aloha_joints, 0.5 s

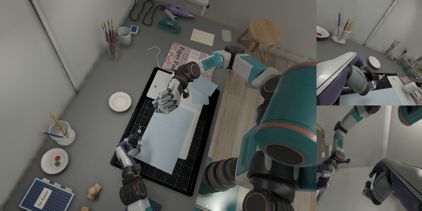R joints 39 52 -40 130 125 -19 -106, 446 -2 281, 66 71 -26, -46 65 61, 0, tips 17 34 104, 18 62 105, 6 36 87, -8 32 78, -18 32 70. L joints 32 56 -45 114 91 -26 50, 487 71 108, -14 -94 -32, -98 9 16, 5, tips 15 -27 122, 16 -62 122, 7 -32 70, -8 -29 64, -17 -31 57. Torso joints 319. Camera 394 305 945, 6 -44 -89, -93 -34 11
[0.561, 0.978, -0.777, 1.994, 1.586, -0.453, 0.866, 0.06, 0.015, -0.027, 0.122, 0.016, -0.062, 0.122, 0.007, -0.032, 0.070, -0.008, -0.029, 0.064, -0.017, -0.031, 0.057, 0.686, 0.913, -0.695, 2.271, 2.187, -0.328, -1.844, 0.00, 0.017, 0.034, 0.104, 0.018, 0.062, 0.105, 0.006, 0.036, 0.087, -0.008, 0.032, 0.078, -0.018, 0.032, 0.070, 0.319]

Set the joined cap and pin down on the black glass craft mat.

[0.708, 0.903, -0.890, 2.002, 1.077, -0.645, 1.081, 0.00, 0.018, -0.056, 0.110, 0.021, -0.033, 0.111, 0.007, -0.032, 0.070, -0.008, -0.029, 0.063, -0.017, -0.031, 0.057, 0.683, 0.911, -0.693, 2.270, 2.188, -0.330, -1.847, 0.00, 0.017, 0.034, 0.104, 0.019, 0.062, 0.105, 0.006, 0.037, 0.087, -0.008, 0.031, 0.077, -0.018, 0.032, 0.071, 0.319]
